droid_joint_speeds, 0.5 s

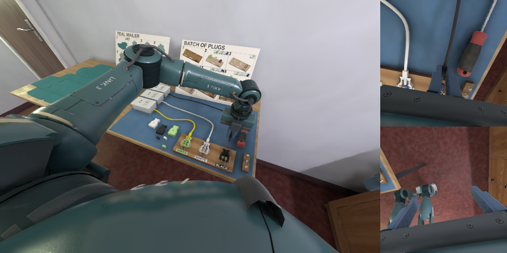R joints -6 111 12 126 110 -82 37, 329 -350 201, 0 0 -100, 0 -100 0, 110. L joints 92 11 -106 83 -86 75 -108, 472 -2 53, 1 0 -100, 1 -100 0, 10. Torso joints 355. Base. Head 23 49. Camera 101 30 481, 61 26 -75, 39 -92 0

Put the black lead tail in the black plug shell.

[0.00, 0.00, 0.00, 0.00, 0.00, 0.00, 0.00, 0.00, -0.03, 0.06, -0.05, 0.29, -0.10, -0.07, 0.23, 1.00, 0.000, 0.000, 0.000, 0.000, 0.00, 0.00]
